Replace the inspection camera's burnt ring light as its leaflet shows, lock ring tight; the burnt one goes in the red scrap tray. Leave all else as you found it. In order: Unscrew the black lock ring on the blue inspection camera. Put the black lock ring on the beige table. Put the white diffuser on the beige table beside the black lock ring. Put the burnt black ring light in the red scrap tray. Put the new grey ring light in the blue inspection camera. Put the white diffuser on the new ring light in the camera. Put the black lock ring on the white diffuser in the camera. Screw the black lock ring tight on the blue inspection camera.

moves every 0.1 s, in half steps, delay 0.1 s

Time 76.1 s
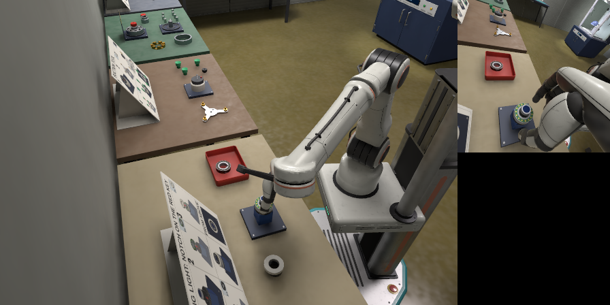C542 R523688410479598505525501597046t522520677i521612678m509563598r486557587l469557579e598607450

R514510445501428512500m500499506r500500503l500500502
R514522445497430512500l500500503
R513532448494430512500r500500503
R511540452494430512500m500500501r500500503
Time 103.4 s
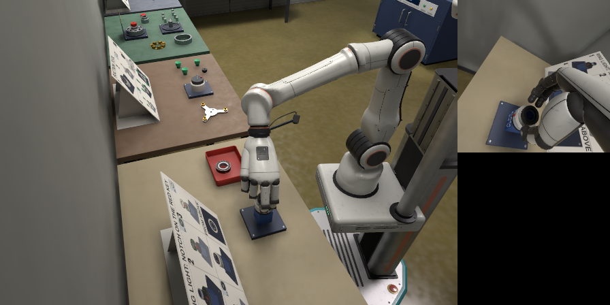C542 R522694418498600500521500402054t521528676i533603677m509604678r486557594l470555585e608603469

R498500501502418496500
R500500500500438497500
R501500502502466496500
R501500502502488496500
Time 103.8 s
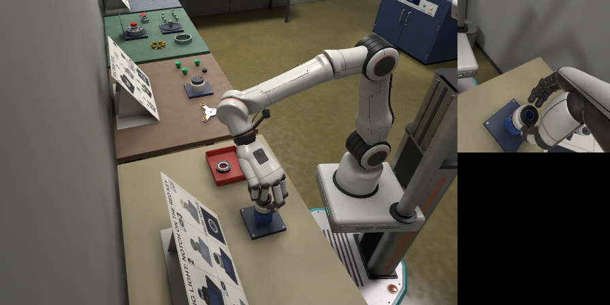C542 R521694418498600499562500422054t521528676i533603677m509604678r486557594l470555585e596605465

hold
hold
Rt500501500m500499500
Rt500507500i500494500m500493500
R501498502500502500500t500511500i500490500m500489500
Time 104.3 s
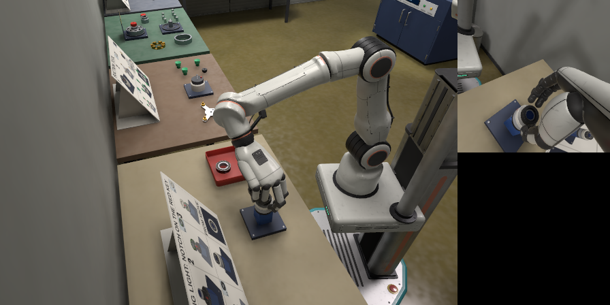C542 R521694418500600500564500423054t521528676i533603677m509604678r486557594l470555585e593606465

R501498502500508500500t500511500i500490500m500489500
R501498502500524500500t501500500i500502500m500501500
R502498503500544500500t501506499i500501500m500500499r500500497l500501498
R504500502498570501500t502515496i499496498m500496497r500500496l501500496
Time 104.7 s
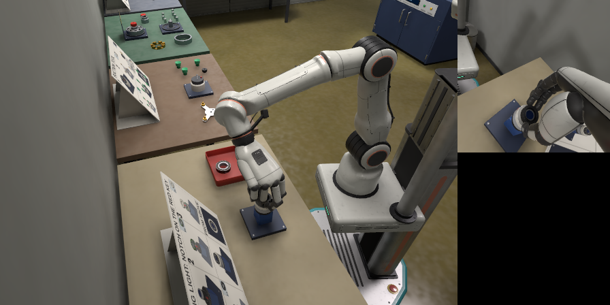C542 R521694418500600501554500416040t521535677i534597678m509596678r486557594l470555585e597605466

R504498502498588501500t502521495i499491498m500491497r500500496l501501496
R506496501500590503500r500500496l501501496
R504496499500588503500t503522494i499490498m500490497r500500496l501501496
R504496499498580504500r500500496
